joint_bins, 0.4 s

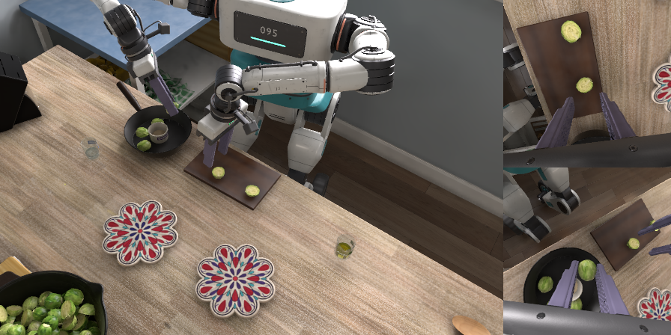R joints 121 68 -106 121 -58 75 -76, 369 -187 122, 1 43 -90, 80 54 27, 31. L joints 113 14 -105 87 117 -74 143, 454 -20 89, -1 -17 -99, 96 -27 4, 46. Torso joints 195. Base. Camera 1140 329 978, -60 -22 -77, -37 93 3

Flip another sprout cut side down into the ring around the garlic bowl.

130 95 125 144 97 155 105 62 127 108 113 118 123 120 150 93 127 128 128 128
